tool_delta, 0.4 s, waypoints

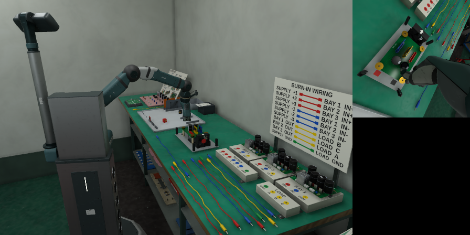R 38 592 1651, -21 81 56, 14 59 -80, 0, tips 49 58 112, 21 44 119, 6 35 74. Base. Camera 1527, -1 33 94, 100 3 0

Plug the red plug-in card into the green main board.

R450426559499502497500t497502499i500500500m500500500 B500500500
